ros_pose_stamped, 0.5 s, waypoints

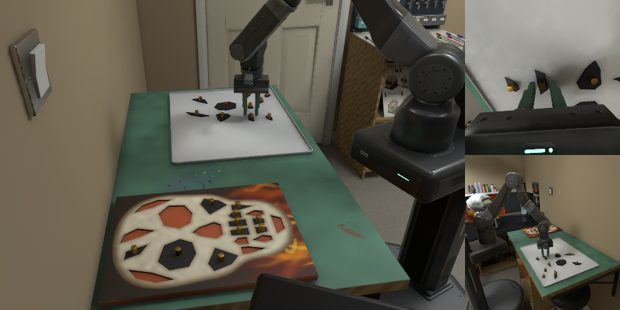R 279 -476 28, 0 0 -100, 84 -54 0, 26. Base. Camera 911 547 571, -41 -75 -51, -88 48 0
pose: {position: {x: 0.2789, y: -0.4757, z: 0.0280}, orientation: {x: -0.877, y: -0.480, z: 0.001, w: 0.001}}
gripper: {position: 0.0264}
base: {forward: 0.0000, left: 0.0000, turn_left: 0.000}

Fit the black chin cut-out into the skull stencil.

pose: {position: {x: 0.2789, y: -0.4758, z: 0.0221}, orientation: {x: -0.877, y: -0.480, z: 0.001, w: 0.000}}
gripper: {position: 0.0004}
base: {forward: 0.0000, left: 0.0002, turn_left: 0.000}
